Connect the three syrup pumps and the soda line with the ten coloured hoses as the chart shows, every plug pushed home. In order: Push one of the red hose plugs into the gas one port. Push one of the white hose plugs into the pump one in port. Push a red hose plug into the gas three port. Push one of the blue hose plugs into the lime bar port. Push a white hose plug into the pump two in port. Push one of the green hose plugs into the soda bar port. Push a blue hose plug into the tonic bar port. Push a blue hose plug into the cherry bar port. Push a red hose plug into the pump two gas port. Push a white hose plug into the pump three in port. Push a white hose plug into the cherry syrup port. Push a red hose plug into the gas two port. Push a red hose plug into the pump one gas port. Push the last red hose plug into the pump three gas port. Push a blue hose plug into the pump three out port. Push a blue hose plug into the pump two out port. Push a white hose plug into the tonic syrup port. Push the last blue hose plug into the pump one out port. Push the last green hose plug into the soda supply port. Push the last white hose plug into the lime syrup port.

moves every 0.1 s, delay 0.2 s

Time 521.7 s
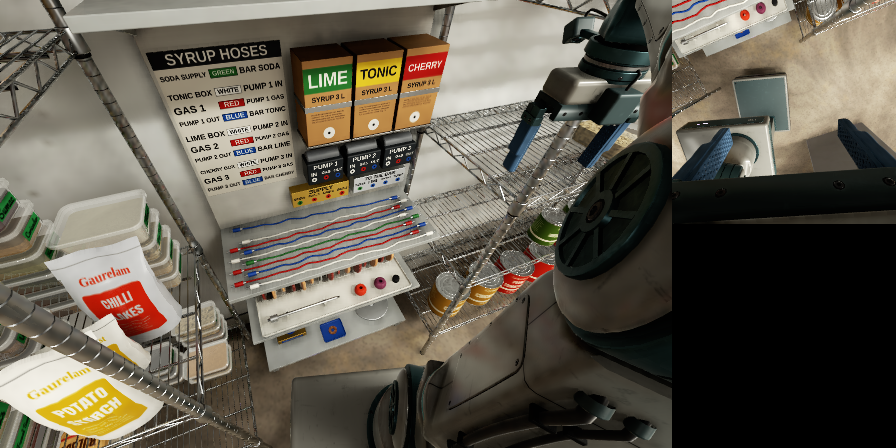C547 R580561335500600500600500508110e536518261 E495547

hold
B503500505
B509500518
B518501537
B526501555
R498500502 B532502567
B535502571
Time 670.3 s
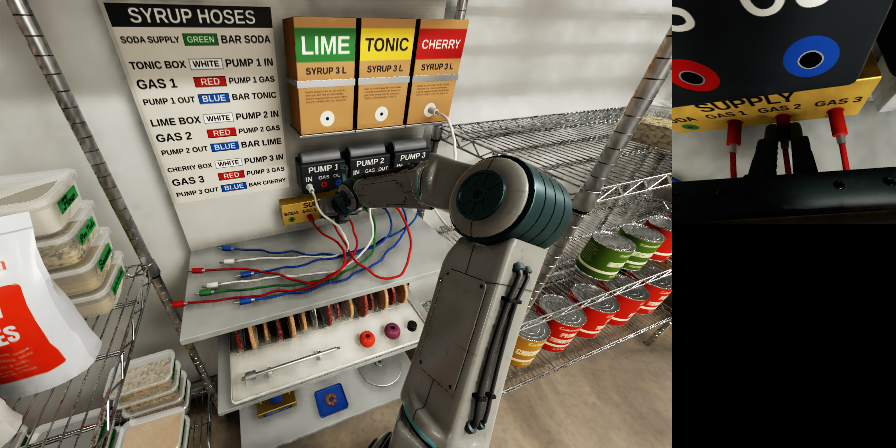C534 R495615427470570564594510533013e548540316 E477534

R501500499500500500514
R501500500499500500511
hold
hold
R499500500
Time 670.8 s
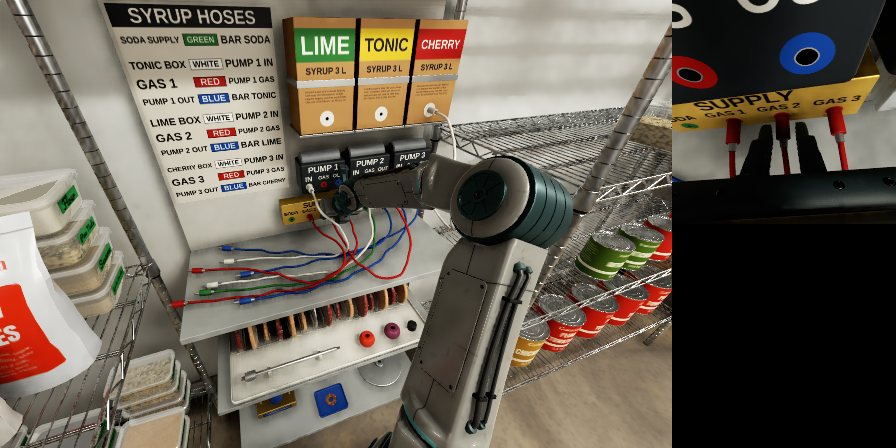C534 R495615427469570564594510534023e549540317 E477534

hold
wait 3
R503490490
R506480480
R510466469501498499500
R511460466501496498494
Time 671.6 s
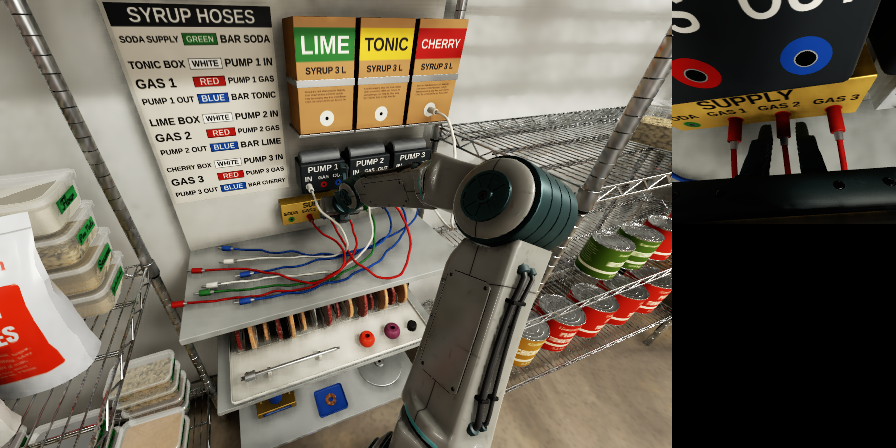C534 R495613425469570564594510534024e549539315 E477534

R513455464501493497500
R512453465501490496500
R509452465501488496500
R503452464501487496500
R489456464501484497500
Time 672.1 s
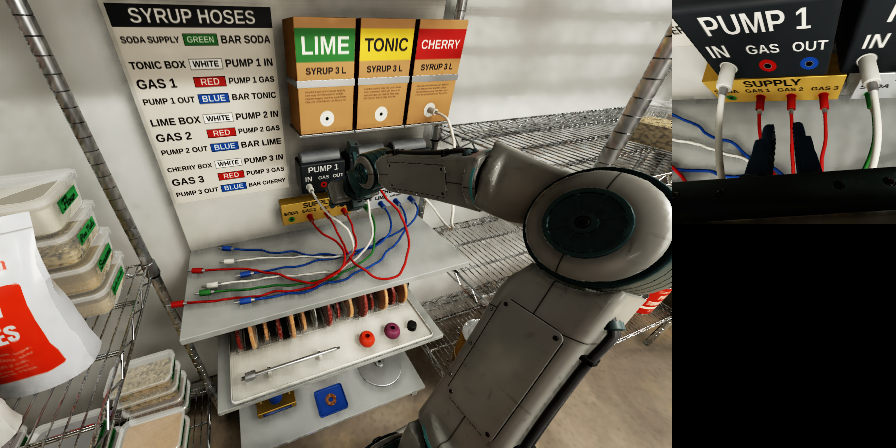C534 R501592409466570562590505543018e558535296 E477534

R474464465501482498500e522511495
R458477470501480499500e514510509
R446488475501480499500e503507520
R440496481500480500500
R438500483500481500500
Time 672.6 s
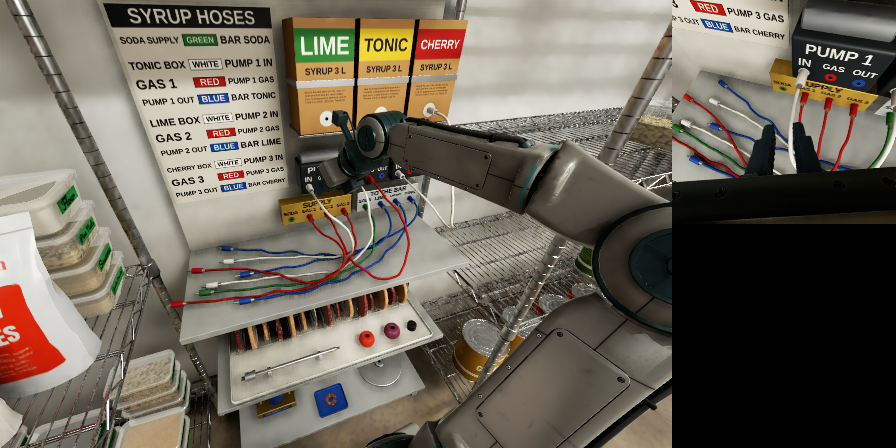C534 R490575392452571552574500567018e568538289 E477534

R439502483500481500500
R439502483500481500500
R440501483500482501500e481507538
R440502484500482501500
R440503484500482500500
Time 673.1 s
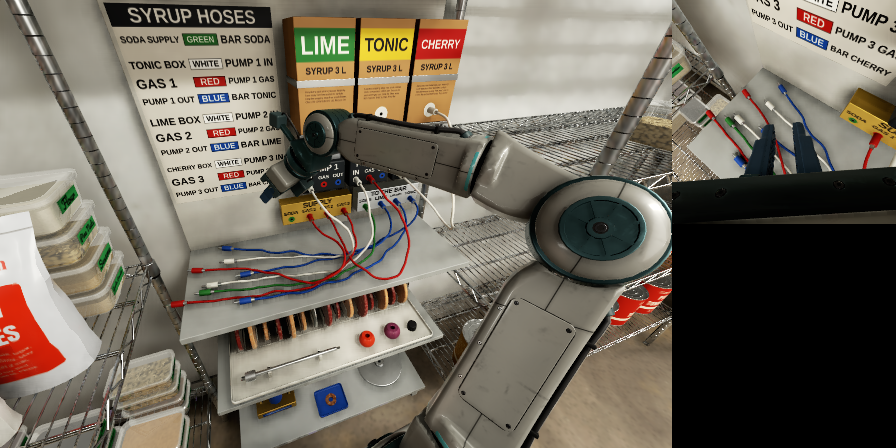C534 R459575384438571534548500588018e563540304 E477534

R440506485500482500500
R443515489500483500500
R448525495500484501500
R457537503500487501500
R466545509500490501500
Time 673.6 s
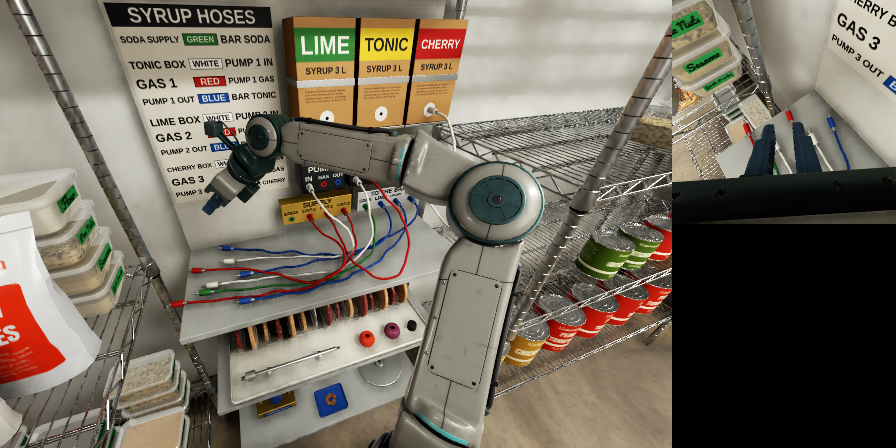C534 R430579377431571514520500598018e548544324 E477534

R475552514501493500500
R481553517501494500500
R485549516500496500500
R488542514500497500500
R492530509500498500500
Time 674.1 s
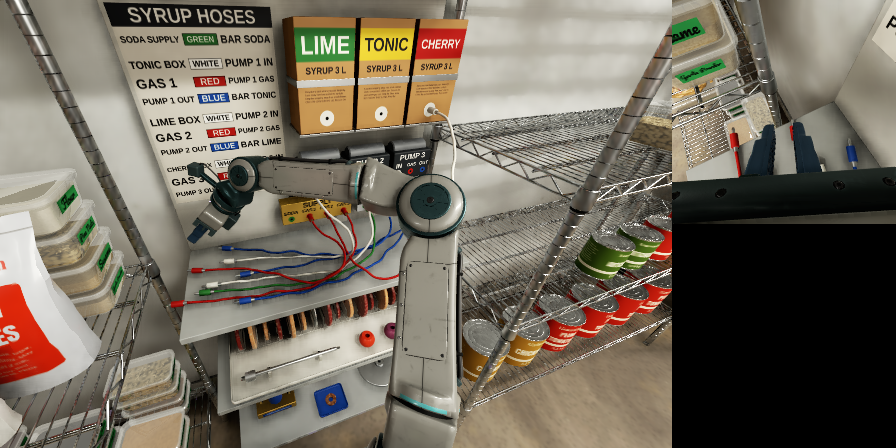C534 R415603382430571503504500600018e537557342 E477534

R495521507
R498510504500499500500
hold
R500499500
hold
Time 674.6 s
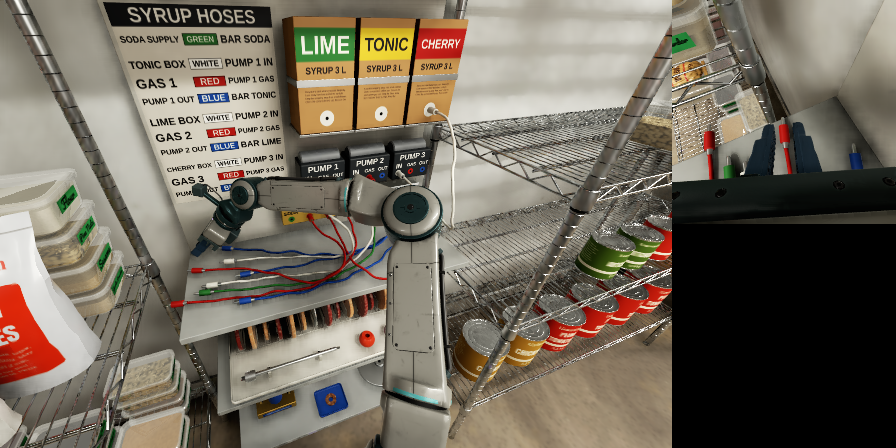C534 R411615385430571500500500600018e533566349 E477534

hold
R497511499500499500500
R494522499500498500500
R492532499500498500500
R492532498500498500500
R495528498
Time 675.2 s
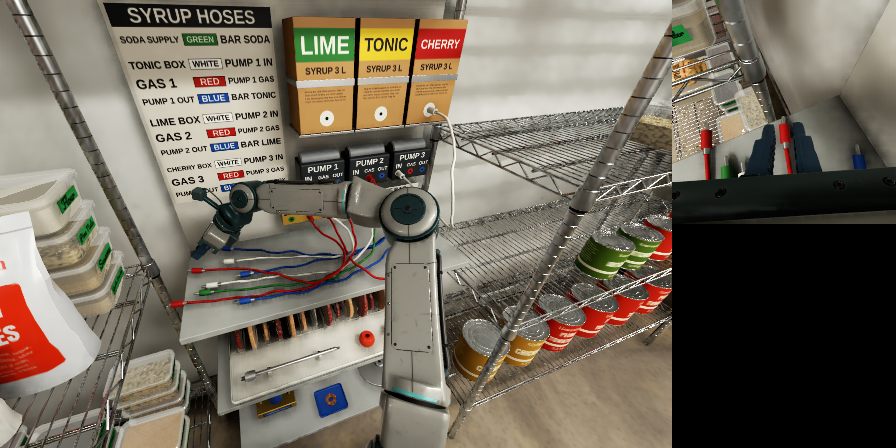C534 R410618385430571499499500600018e532568351 E477534

R498521500
R500512500
R500507500
R500503500
hold
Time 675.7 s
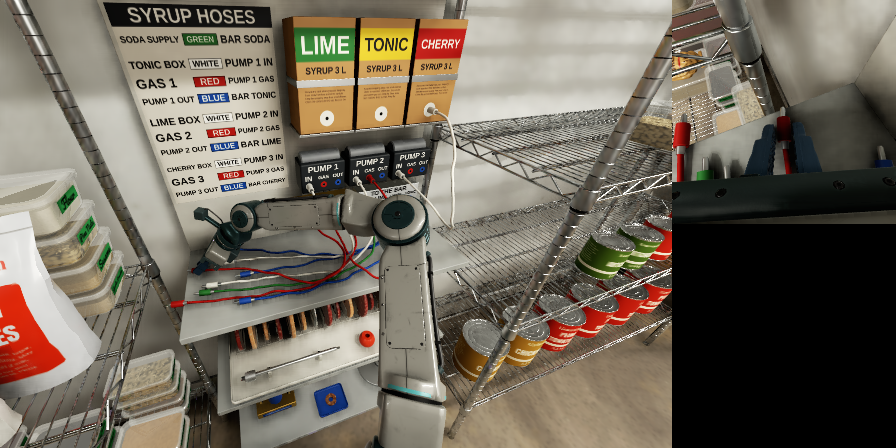C534 R408631384430571498497500600018e530573354 E477534

R501501500500500500482
hold
hold
R500501500
hold
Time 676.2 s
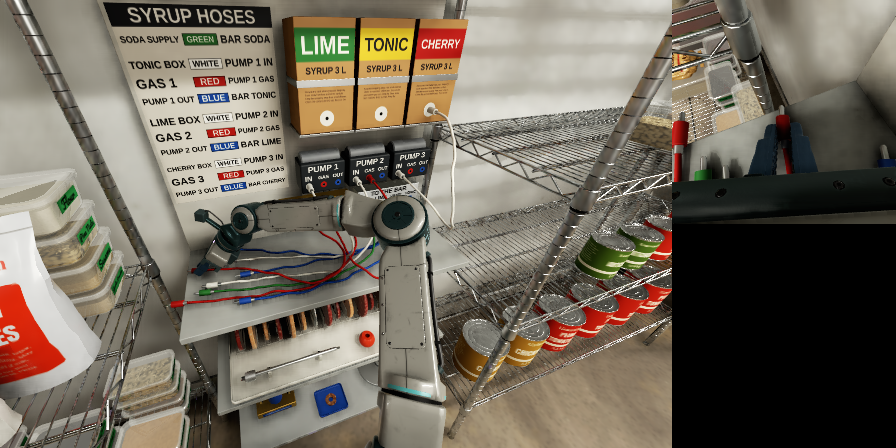C534 R408631384429571498497500600013e530573354 E477534

hold
R502487496
R504473492
R508455487501502500500
R511448486500505500500
R515442485500507500500
R517443486500508500500
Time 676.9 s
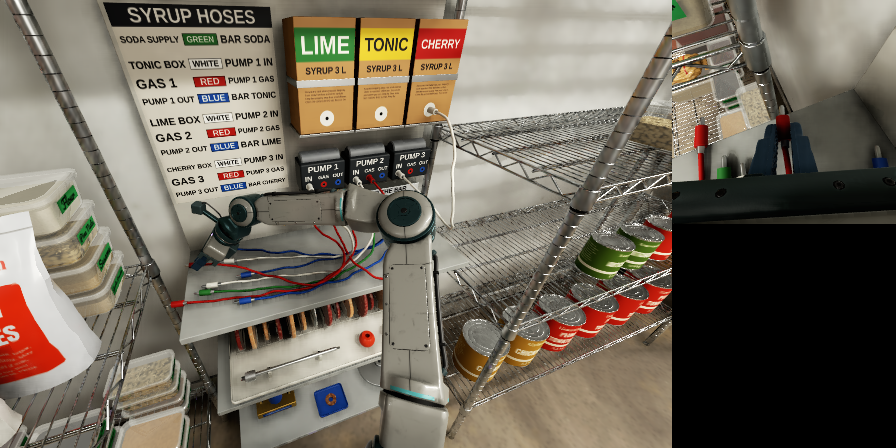C534 R410622382430571499498500600013e532568351 E477534

R518444487500508500500
R519444488500509501500
R525447490499511500500
R532451494500514500500
R541462501500517500500e522475455
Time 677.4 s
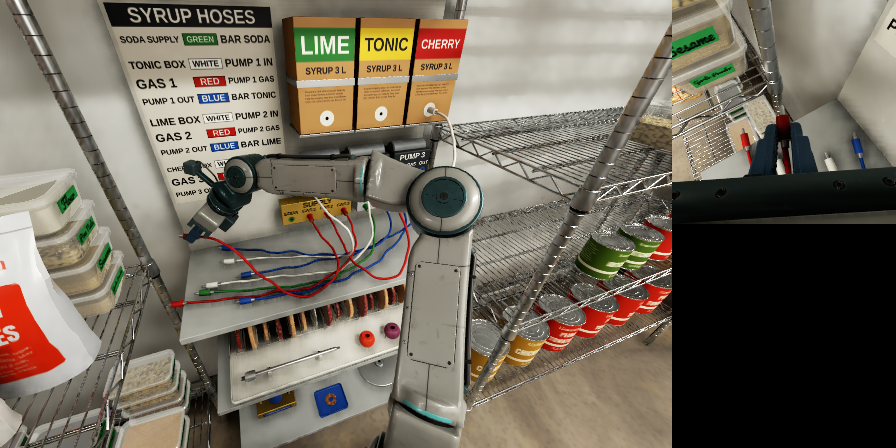C534 R418594375430571509512500599013e540549334 E477534

R548473508500519500500
R553485515499520500500
R554493517500521500500
R554498519500521500500
R555500520500521500500
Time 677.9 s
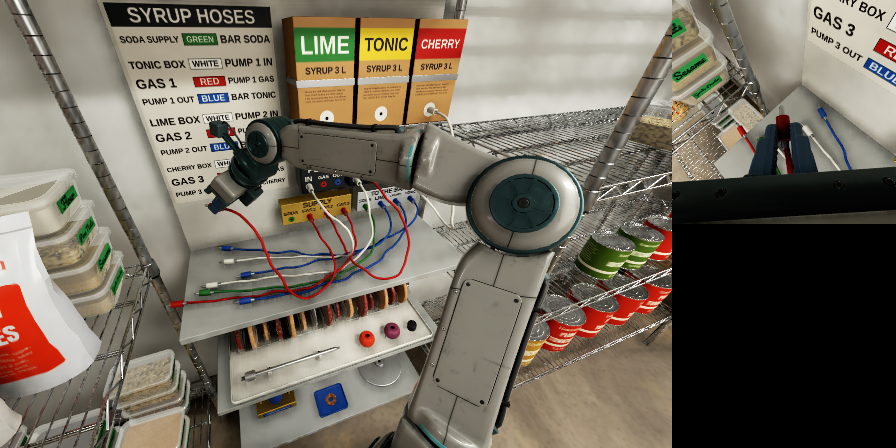C534 R439576377435571529541500591013e550537311 E477534

R555500521500521500500e509492467
R555501521500521499500e505493469
R555501521500521499500
R554504522500521499500
R553508525500521500500
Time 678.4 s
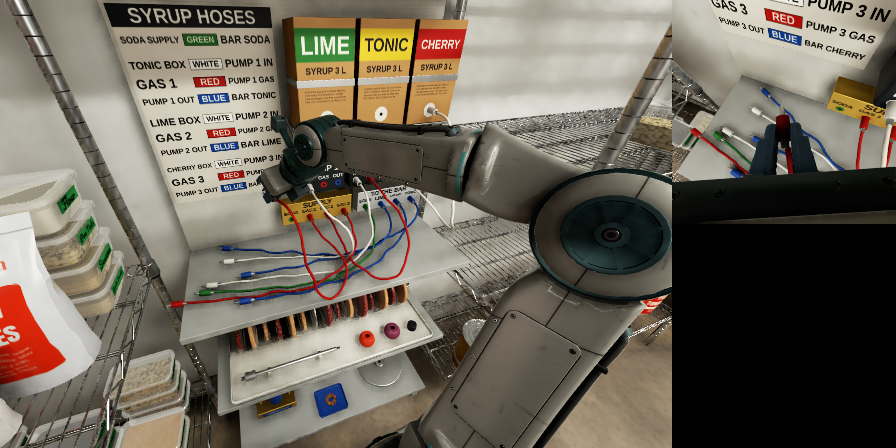C534 R466576387450570550571500571013e556533293 E477534

R551515528500520500500
R542520529500517500500
R531521527500514500500e482495505
R519518521500509499500
R511514514500506499500
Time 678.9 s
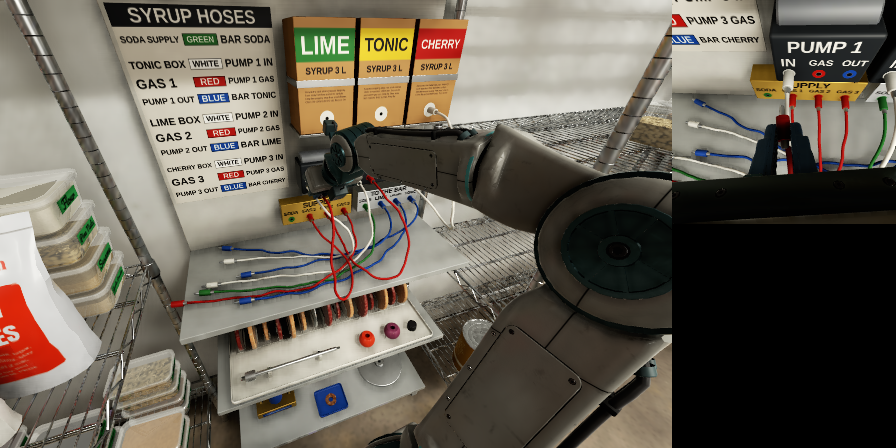C534 R490580398468571563589500545013e551529285 E477534

R505508507
hold
hold
hold
hold
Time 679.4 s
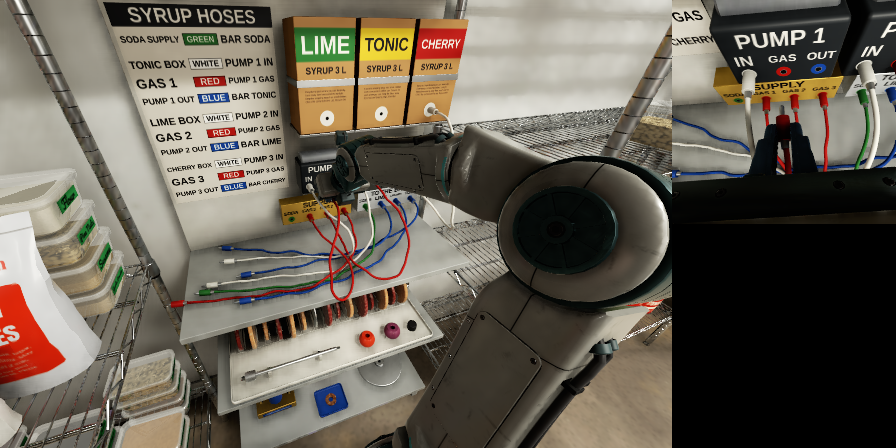C534 R497587405477571566594500534013e546528287 E477534

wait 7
R499498511
R497496521
R494497525
R494498520501500500500
R495499514
R496499511
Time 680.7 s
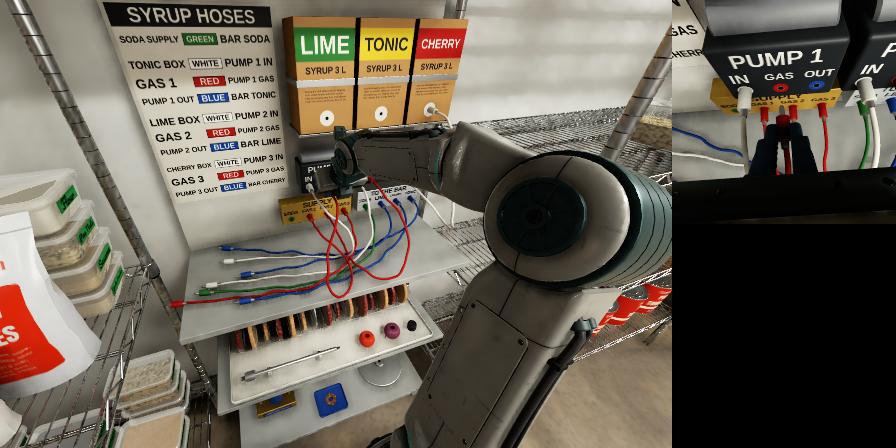C534 R496586412476571566594500534013e545529294 E477534

R497499509
R497499509
R497500510
R496500511
R497500510
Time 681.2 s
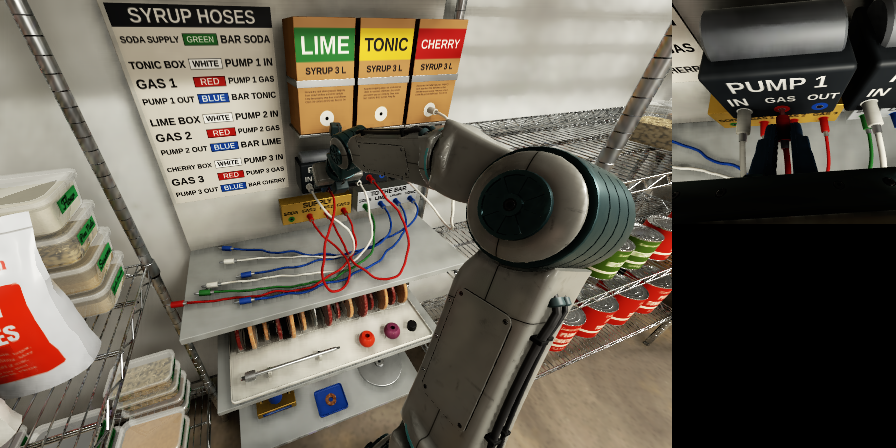C534 R494586418477571566594500534013e545531300 E477534

R496500511
R497499510
R497499510
hold
hold
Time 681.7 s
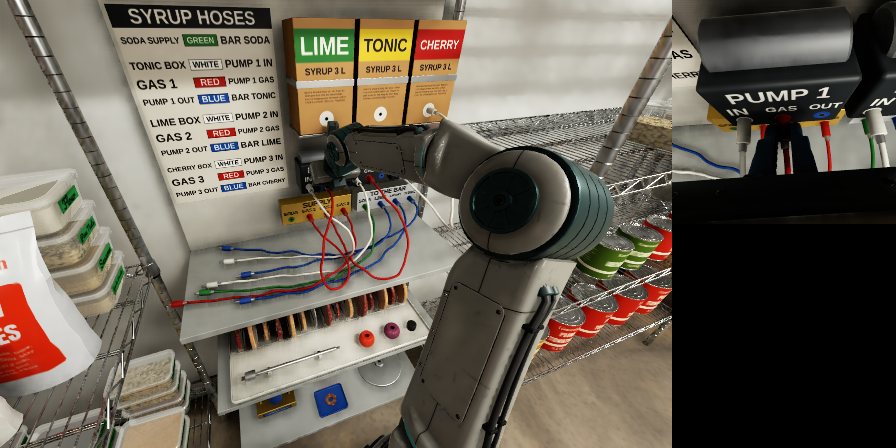C534 R493586420477572565594499534013e544532304 E477534

R500500504
R502501499
R502501498
hold
hold
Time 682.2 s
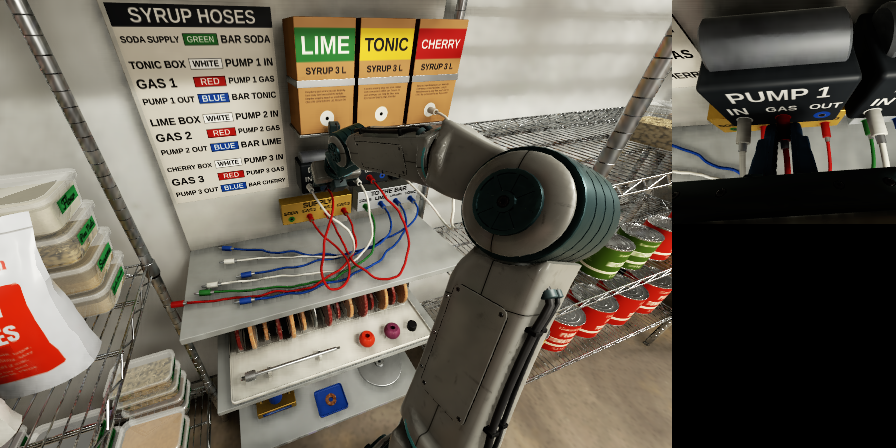C534 R493586419476571567594500534013e545532302 E477534

R500500499499500500514
R501501500499500500511
hold
hold
R499500500
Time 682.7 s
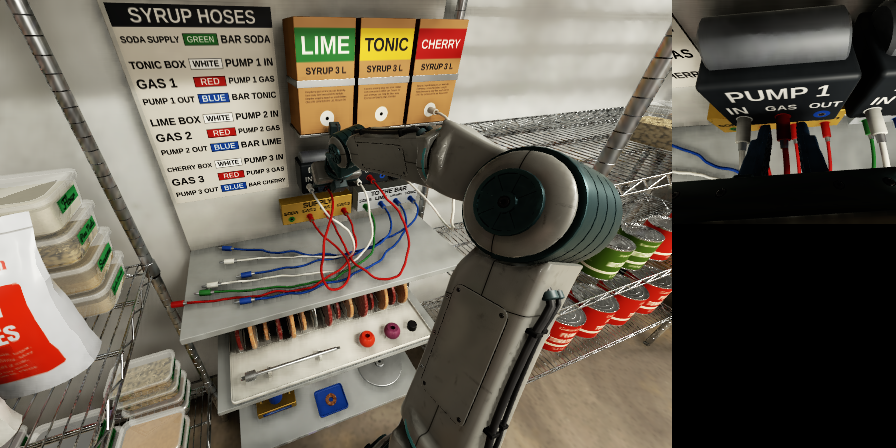C534 R494587420476571566594500534024e545532302 E477534

hold
hold
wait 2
R503490491
R505481480
R499475465501497500500
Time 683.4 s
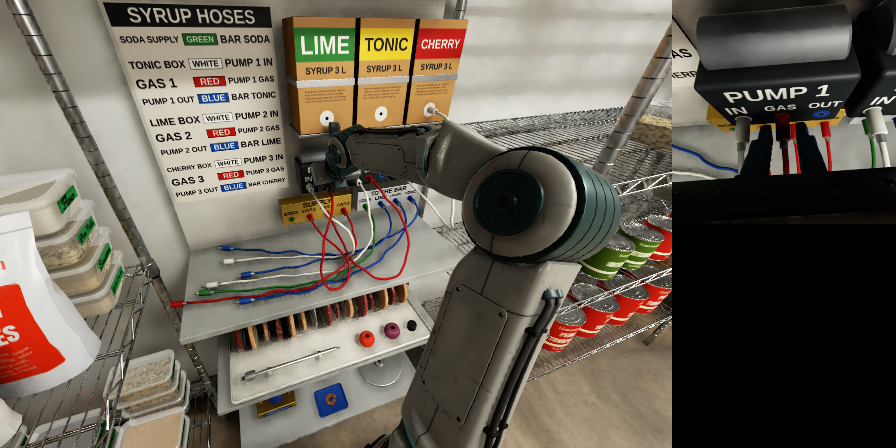C534 R493587420476571566594500534024e545532302 E477534

R487477457500493500494
R475482453500489500500
R465488453499486500500
R458494455499483500500e521505491
R455497457499482500500e522507500
